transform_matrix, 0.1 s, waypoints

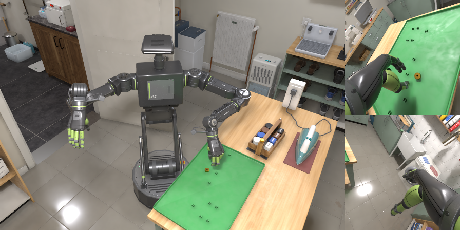R 521 -397 350, 0 0 -100, 99 -16 0, 96, tips 15 -12 123, 21 106 124, 4 106 125, -13 107 122, -28 104 102. L 515 242 87, 0 0 -100, -98 -18 0, 34, tips 15 -22 124, 24 -71 126, 6 -71 125, -10 -40 66, -21 -39 59. Base. Camera 1485 -104 1256, -76 10 -64, 12 99 0
right matrix: 0.165 0.986 0.001 0.521 0.986 -0.165 -0.002 -0.397 -0.002 0.002 -1.000 0.350; gripper: 0.096; thumb: 0.015 -0.012 0.123; index: 0.021 0.106 0.124; middle: 0.004 0.106 0.125; ring: -0.013 0.107 0.122; little: -0.028 0.104 0.102
left matrix: 0.183 -0.983 -0.004 0.515 -0.983 -0.183 0.001 0.242 -0.002 0.004 -1.000 0.087; gripper: 0.034; thumb: 0.015 -0.022 0.124; index: 0.024 -0.071 0.126; middle: 0.006 -0.071 0.125; ring: -0.010 -0.040 0.066; little: -0.021 -0.039 0.059
base: 0.000 0.000 0.000

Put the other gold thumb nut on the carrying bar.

right matrix: 0.164 0.986 0.001 0.521 0.986 -0.164 -0.001 -0.397 0.000 0.001 -1.000 0.350
left matrix: 0.310 -0.951 -0.013 0.521 -0.951 -0.310 0.000 0.216 -0.004 0.012 -1.000 0.058; thumb: 0.015 -0.023 0.124; ring: -0.010 -0.041 0.065; little: -0.021 -0.040 0.058
base: 0.000 0.000 0.001
